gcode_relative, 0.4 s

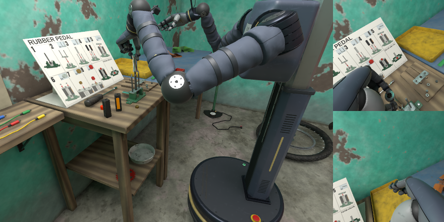R 511 -286 1089, 65 50 -57, 64 -76 7, 96, tips 15 -12 123, 21 106 124, 4 106 125, -13 107 122, -28 104 102. L 570 72 996, -9 -24 -97, -89 45 -3, 7, tips 15 -30 124, 15 -61 126, 7 -45 63, -10 -42 56, -22 -41 51. Base. Camera 271 870 1190, 16 -86 -48, -98 -20 3

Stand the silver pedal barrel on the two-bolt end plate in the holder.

T2 G91 G1 X5.3 Y-2.6 Z-11.6 A1.8 B3.4 C0.0 S0.0
